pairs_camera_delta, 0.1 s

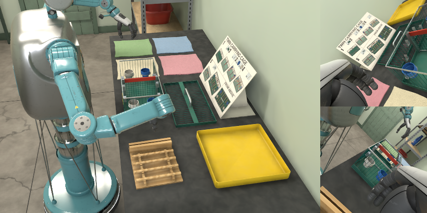R -28 76 1333, -1 74 67, -22 -66 72, 30, tips 15 25 124, 21 69 125, 4 71 125. L -195 -414 1898, 9 81 58, -94 -12 31, 56, tips 15 -12 125, 21 -82 126, 4 -82 126. Base. Camera 1855, -1 -80 -60

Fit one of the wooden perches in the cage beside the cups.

R: position x=-2 y=+30 z=+20 rotation rx=+0.7 ry=+0.4 rz=+0.3 grip=-7 thumb thumb_x=+0 thumb_y=+6 thumb_z=-1 index index_x=+0 index_y=-4 index_z=-1 middle middle_x=+0 middle_y=-3 middle_z=+0 | L: position x=+0 y=+0 z=+0 grip=-1 thumb thumb_x=+0 thumb_y=+0 thumb_z=+0 index index_x=+0 index_y=+0 index_z=+0 middle middle_x=+0 middle_y=+0 middle_z=+0
